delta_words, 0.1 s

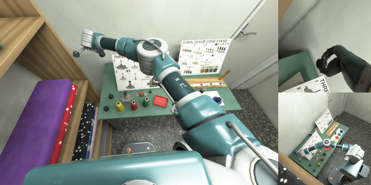R -259 455 574, 21 93 30, -59 -13 80, 29, tips 15 24 124, 24 67 126, 6 68 125, -10 43 56, -22 42 51. Base. Head -5 60. Camera 757, 0 87 50, 100 0 0

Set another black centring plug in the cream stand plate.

R right 43 down 4 near 11 cw 3 close 15t501512497i499494499m500494498r500499500l501500500 B500500500 E500499
